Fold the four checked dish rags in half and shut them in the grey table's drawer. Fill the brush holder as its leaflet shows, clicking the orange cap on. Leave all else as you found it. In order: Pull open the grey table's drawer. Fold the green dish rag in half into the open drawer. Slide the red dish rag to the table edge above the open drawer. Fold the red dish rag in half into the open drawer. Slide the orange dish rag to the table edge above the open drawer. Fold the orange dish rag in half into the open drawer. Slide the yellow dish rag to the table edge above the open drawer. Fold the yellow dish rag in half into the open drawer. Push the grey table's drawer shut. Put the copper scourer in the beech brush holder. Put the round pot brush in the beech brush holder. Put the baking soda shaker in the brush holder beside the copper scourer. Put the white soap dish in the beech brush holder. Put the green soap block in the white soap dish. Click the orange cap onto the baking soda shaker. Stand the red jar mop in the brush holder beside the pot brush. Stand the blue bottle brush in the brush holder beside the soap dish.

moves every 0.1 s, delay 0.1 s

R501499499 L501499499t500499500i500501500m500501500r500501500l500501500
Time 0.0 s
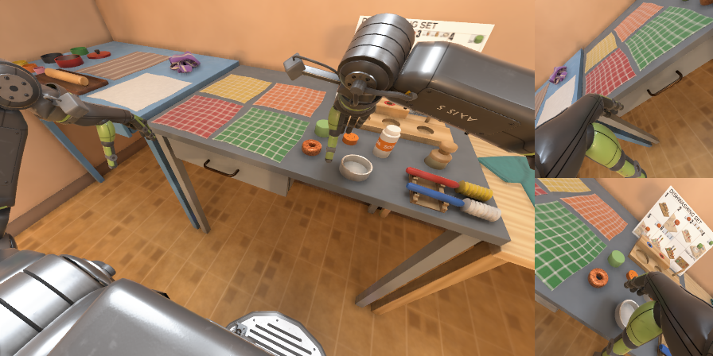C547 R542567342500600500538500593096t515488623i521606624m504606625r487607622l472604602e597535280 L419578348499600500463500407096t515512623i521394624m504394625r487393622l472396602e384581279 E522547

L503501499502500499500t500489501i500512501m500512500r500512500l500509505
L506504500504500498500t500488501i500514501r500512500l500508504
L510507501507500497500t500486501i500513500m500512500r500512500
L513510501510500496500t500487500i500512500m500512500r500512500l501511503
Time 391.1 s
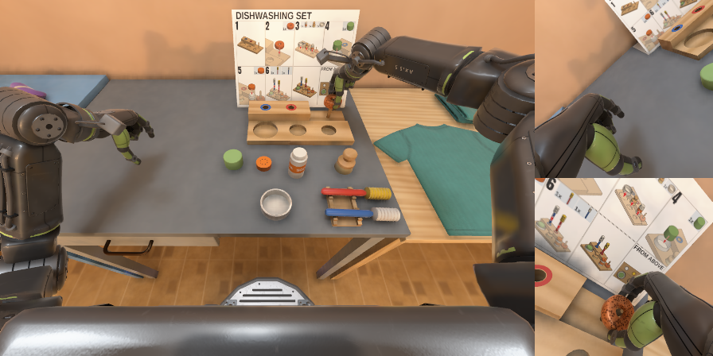C554 R556597403500600500505500600051t515512624i524578625m506577625r490544555l478542551e589539310 L421591339501599510492510401048t515496624i515410626m506456574r490460566l479461560e392600265 E500554

R500505498
R501505498
R501504499
R501504499
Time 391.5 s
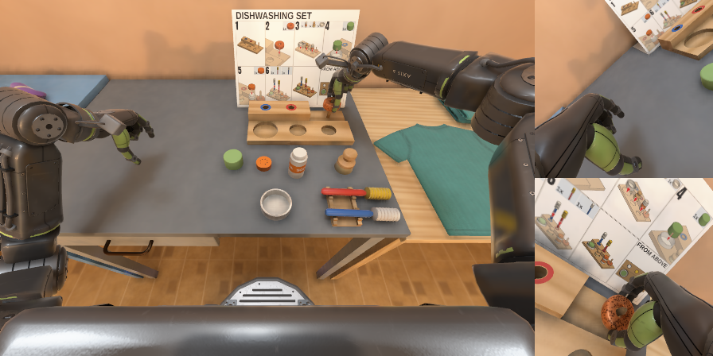C554 R556600403500600500505500600051t515512624i524578625m506577625r490544555l478542551e589540310 L421591338501599510492510401048t515496624i515410626m506456574r490460566l479461560e392600265 E500554

R500505499
R500505499
R500505499
R501504499
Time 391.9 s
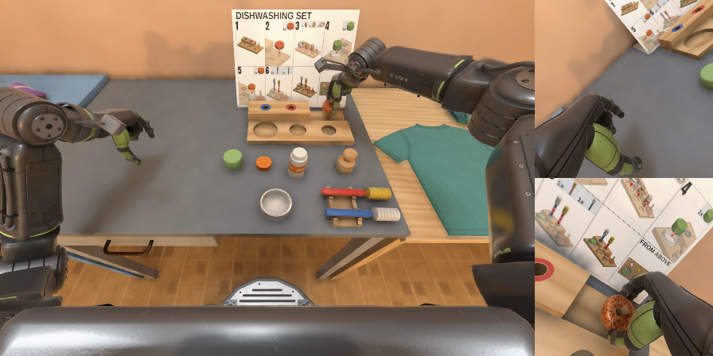C554 R556602403500600500505500600051t515512624i524578625m506577625r490544555l478542551e589541311 L421591339501599510492510401048t515496624i515410626m506456574r490460566l479461560e392600265 E500554

R501504499
R500504499
R500505498
R501505498
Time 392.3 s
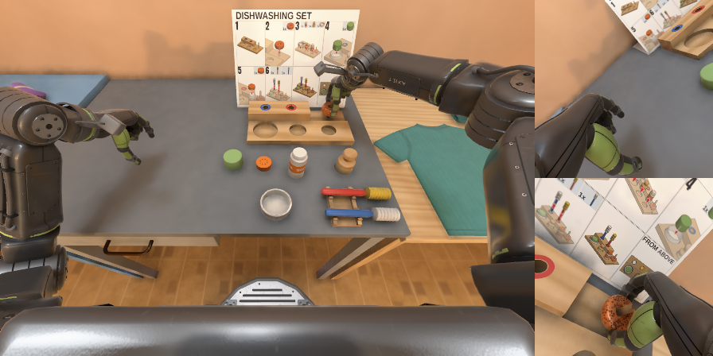C554 R556605403500600500505500600051t515512624i524578625m506577625r490544555l478542551e589542311 L421591339501599510492510401048t515496624i515410626m506456574r490460566l479461560e392600265 E500554

R501505499
R500505499
R500505499
R500504499
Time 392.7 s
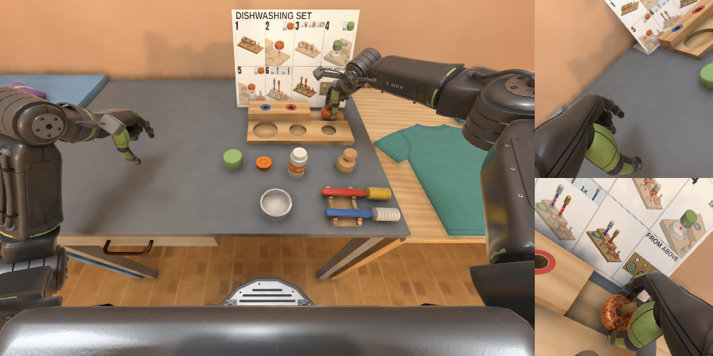C554 R556607403500600500505500600051t515512624i524578625m506577625r490544555l478542551e589544311 L421591339501599510492510401048t515496624i515410626m506456574r490460566l479461560e392600265 E500554

R501503499
R501502499
hold
hold
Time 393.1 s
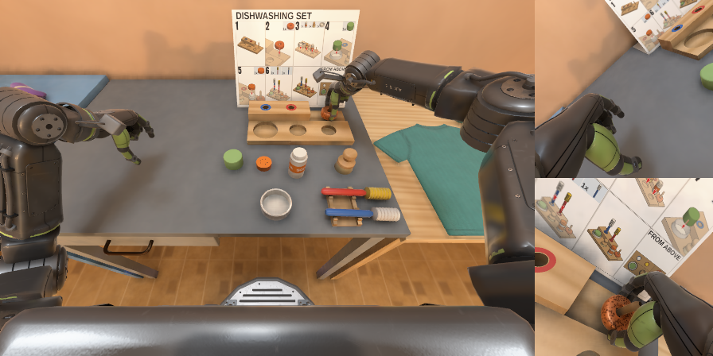C554 R556608403500600501505500600051t516511624i524578625m506577625r490544555l478542551e589544311 L421591339501599510492510401048t515496624i515410626m506456574r490460566l479461560e392600265 E500554

R500500499t501517498i498491499m500493499
Rt500506500i499497500m500497500
R500499499t500499500i500501500m500501500
R501498498500500500500t500497500i501503500m500503500
Rt500495500i500505500m500505500
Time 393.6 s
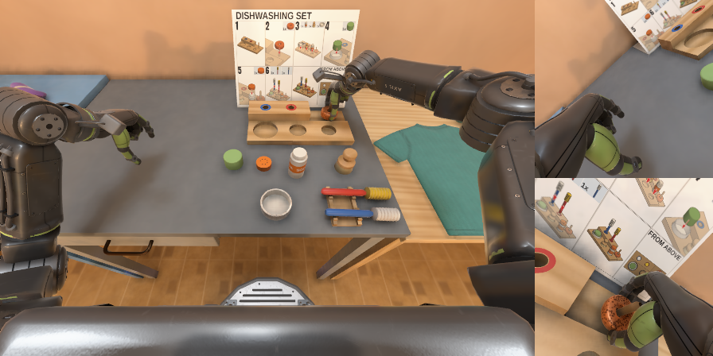C554 R556608403500600500505500600054t516510624i524580626m506578626r490544555l478542551e588544311 L421591339501599510492510401048t515496624i515410626m506456574r490460566l479461560e392600265 E500554

R501498499t500492500i500509500m500511500r500498504l501499504
Rt500496500i500507500m500508500l500499503
Rt500499500i500503500r500498507l501498505
Rt500502500r500499504l500499503
